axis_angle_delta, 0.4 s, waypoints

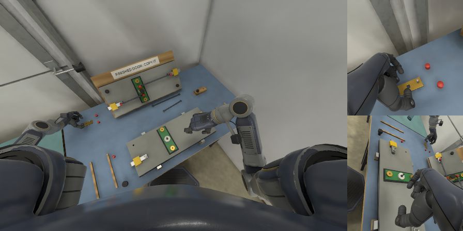R 302 -107 170, 0 0 -100, 0 100 0, 26, tips 16 18 107, 16 75 108, 7 44 74, -10 40 66, -21 39 60. L 431 563 33, 16 -29 -94, -88 -48 0, 22, tips 16 -21 107, 17 -73 108, 7 -43 74, -10 -40 66, -22 -39 60. Base. Head 0 60. Camera 99 2 691, 50 0 -87, 0 -100 0

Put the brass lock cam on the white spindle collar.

right position: 0.0 0.0 0.0; gripper: 2.7; thumb: 0.0 0.0 0.1; index: 0.0 0.0 0.0; middle: 0.0 0.0 0.0; ring: 0.0 0.0 0.0; little: 0.0 0.0 0.0
left position: 0.0 -0.1 -3.3; thumb: 0.1 -0.1 0.0; index: 0.0 0.0 0.0; middle: 0.0 0.0 -0.1; ring: 0.0 0.0 0.0; little: 0.0 -0.1 0.0
base: 0.0 0.0 0.0
head: 0.1 -0.1
